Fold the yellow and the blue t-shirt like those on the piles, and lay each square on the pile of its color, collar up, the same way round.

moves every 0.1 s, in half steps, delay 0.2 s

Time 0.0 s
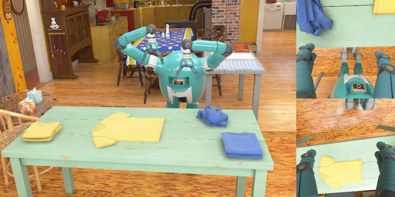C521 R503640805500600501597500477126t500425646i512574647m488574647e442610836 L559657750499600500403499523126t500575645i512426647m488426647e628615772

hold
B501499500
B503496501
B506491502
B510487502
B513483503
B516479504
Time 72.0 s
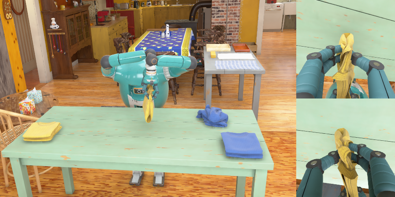C521 R494667731492600500600508502007t500489644i512513646m488512646e428623748 L496666695491600501400491498003t500510644i512489645m488489645e562627734

R452474487500474507500e468472513 L483474493499474506500e487480506
R452474487497474507500e467466519 L483476493497474507500e489482505
R452476487497474507500e466482511 L483478493497474507500
R452482485499474508500e469494505 L483480493496474505500
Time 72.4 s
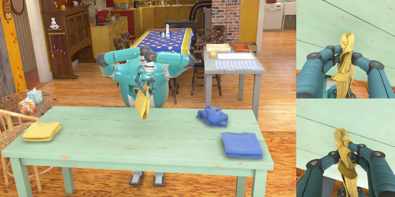C521 R484661728488599497597513520006t500489644i512513646m488512646e422619750 L492660694487599498403487480003t500510644i512489645m488489645e559624734

R452484480499474508500e467494506 L483482493496474505500
R456486482497476507500e468490510 L484486494499474506500
R474490491498484504500e480492509 L490492497500484503500
R492496499e493496505
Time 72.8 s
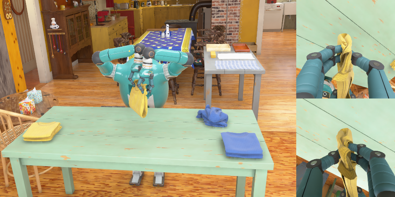C521 R473657724484598493590518539006t500489644i512513646m488512645e415616751 L488656692484598493410482461003t500509644i512489645m488490645e557621735

hold
hold
hold
hold
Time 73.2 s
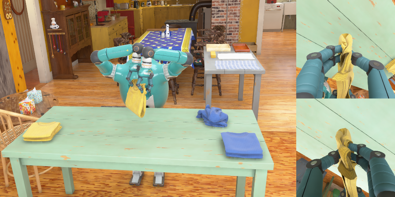C521 R471656723483598491588519543006t500489644i512513646m488512645e412615753 L487655692483598492412482457003t500509644i512489645m488490645e556620735

R484496492500492503500 L493498497498490504500
R466490483498482504500 L485494496496480505500
R456490482498478504500 L479492495496478505500
R456494482499478506500e466492511 L478494496496478505500
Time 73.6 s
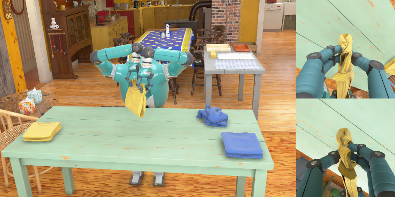C521 R468655722482598490586520547006t500489644i512513646m488512645e411615753 L486655691482598490414480453003t500509644i512489645m488490645e556620735

R457496481497478507500e468484518 L479494495496478505500
R459494480496478505500e467490516 L479494495495478503500i500515494
R459494480496478505500 L478496496495478503500
R458494478496478505500 L478496496496480505500
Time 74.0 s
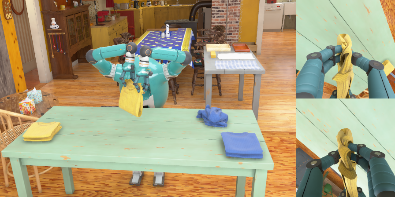C521 R459654717481597485576524560006t500489644i512512646m488512645e404614755 L481653690481597485424475440003t500509644i512489645m488490645e554619736

R458496478495478503500 L479496495498480504500t500482490
R459496477495480503500 L477496495497478502500
R459496477496480505500 L477496495495478503500
R458496476496478505500 L477496495493478505500
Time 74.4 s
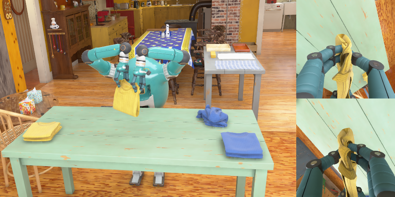C521 R450653712481596479564528571006t500489644i512512646m488512645e397615757 L476652689481596479436472429002t500509644i512490645m488490645e551617736

R461496476495478503500 L478496496495478503500
R460498474495478503500 L477496495495478503500
R462498473495478503500 L477498495495478503500
R463498472495480503500e472506512 L475498496494480502500
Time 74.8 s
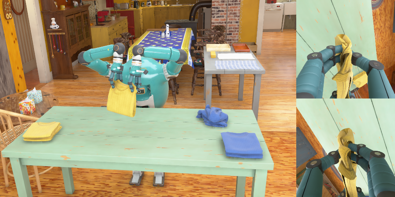C521 R441652707483595473551532580006t500489644i512512646m488511645e390617758 L471651688482595472449467420002t500509643i512490645m488490645e547615736

R462498473495480503500e472504515 L474496494494480502500
R463498472494478502500 L474496494495478503500
R465498471494480502500 L477500495497478502500
R467498474497482502500 L478500493496482501500
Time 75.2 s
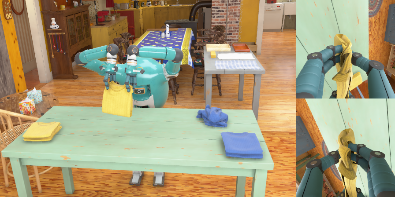C521 R433652700486593467537536586006t500489644i512512646m488511645e384618761 L465651687485593466463463414002t500509643i512490645m488490645e541614736

R472498478497484502500 L479498495496484501500
R475498478496484501500 L480498497496484501500
R477500482496486501500 L485500496496486501500
R480500482497488502500 L486500498496488501500
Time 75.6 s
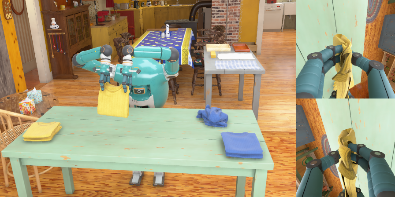C521 R426651694490592462524539589005t500489644i512512646m488511645e379621762 L460651685490592462476461411002t500509643i512490645m488490645e534613737

R482500486497490502500 L488500496497490502500
R487500489497492500500 L490500497498492501500
R490500490497494500500 L493500497498494501500
R493500493 L494500499497496500500
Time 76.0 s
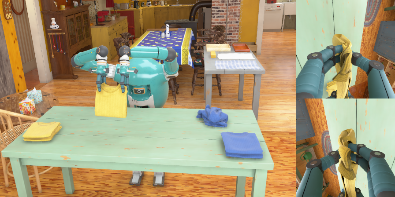C521 R423652691493591459516541590005t500489644i512512646m488511645e376623763 L457651684492591459484458411002t500509643i512490645m488490645e529612737

R496498498500498500500 L497500500
R497498500
hold
hold
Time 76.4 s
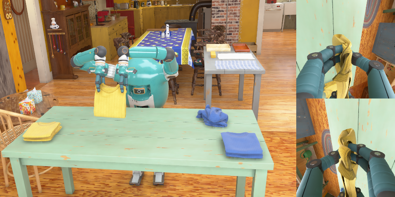C521 R421651689494591459514542590005t500489644i512512645m488511645e375624763 L456651684493590458486457411002t500509643i512490645m488490645e527612738

hold
hold
B500499500
B500496500
B500491500
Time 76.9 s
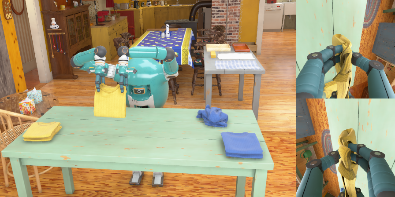C521 R421651689494591459514542590005t500489644i512512645m488511645e375624763 L456651684493590458486457411002t500509643i512490645m488490645e527612738

B500487500
B501483500
B501479500
B501476500
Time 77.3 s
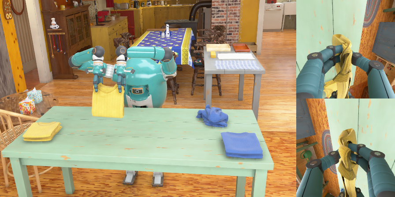C521 R417651690494591459514542590005t500489644i512512646m488511645e372624764 L452651685493590458486457411002t500509643i512490645m488490645e524612738

B501473500
B501470500
B501468500
B501466500
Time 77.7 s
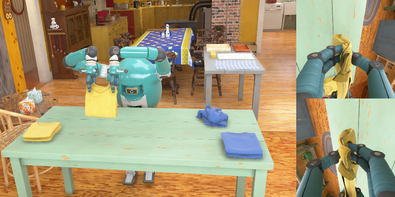C521 R406651691494591459514542590005t500489644i512512646m488511645e361624765 L441651686493590458486457411002t500509643i512490645m488490645e514612739

B501465500
B501464500
B501463500
B501462500
